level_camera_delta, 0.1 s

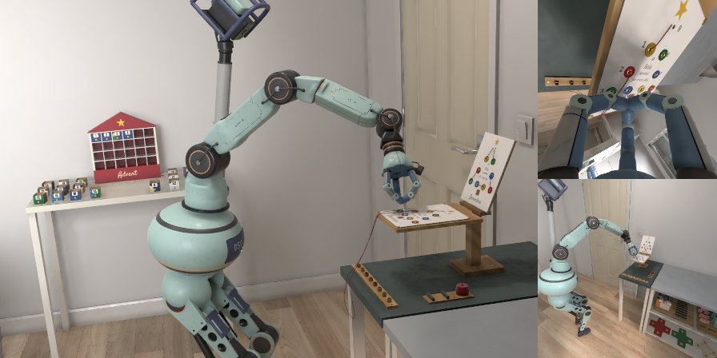R 340 508 1704, 2 79 -62, 3 -62 -79, 0, tips 0 -6 132, 6 4 133, -5 4 132. Base. Camera 1517, -2 24 97, 100 7 0

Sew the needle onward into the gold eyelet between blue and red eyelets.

R495486511502498503500t500506495i489494491m511496493 B500500500
